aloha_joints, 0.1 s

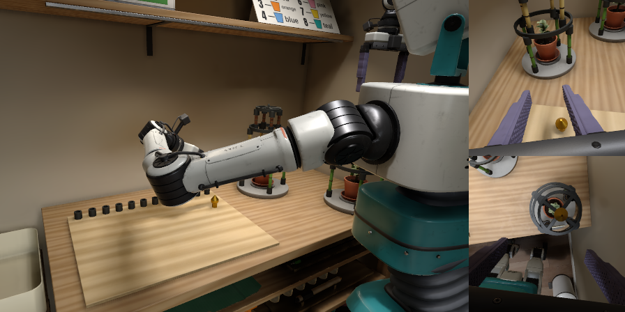R joints 140 26 -109 76 132 -106 48, 440 -160 431, 0 0 -100, 0 -100 0, 128. L joints 36 64 -27 76 -60 69 -70, 558 357 153, 43 -73 -53, -86 -51 -1, 52. Torso joints 393. Base. Camera -413 571 483, 92 -28 -28, -28 -96 5
[0.622, 1.123, -0.476, 1.320, -1.048, 1.202, -1.215, 0.41, 2.452, 0.458, -1.909, 1.322, 2.305, -1.851, 0.834, 1.00, 0.393, 0.000, 0.000, 0.000]

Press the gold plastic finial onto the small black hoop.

[0.591, 1.078, -0.495, 1.204, -1.050, 1.269, -1.374, 0.41, 2.452, 0.457, -1.909, 1.322, 2.305, -1.851, 0.834, 1.00, 0.393, 0.000, 0.000, 0.000]
